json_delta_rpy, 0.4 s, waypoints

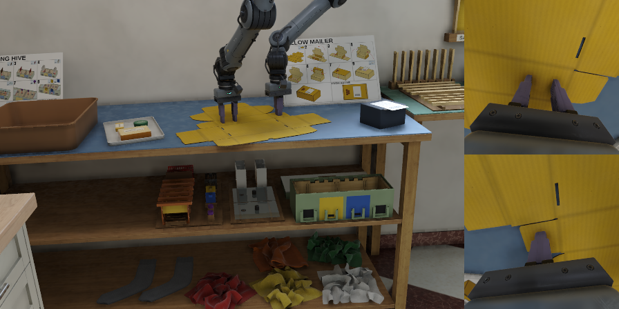R 343 -111 875, 0 -1 -100, 46 89 -1, 0. L 446 75 875, 0 0 -100, 46 89 0, 40. Base. Camera -826 1374 1392, 65 -67 -34, -73 -68 -5

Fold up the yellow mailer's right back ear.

{"right": {"position": {"x": 13.7, "y": -14.6, "z": -10.0}, "rotation": {"roll": 0.5, "pitch": -0.2, "yaw": 4.8}}, "left": {"position": {"x": -14.2, "y": -2.4, "z": -8.0}, "rotation": {"roll": 0.0, "pitch": -0.3, "yaw": 4.8}}, "base": {"forward": 0.3, "left": 0.1, "turn_left": -0.1}}
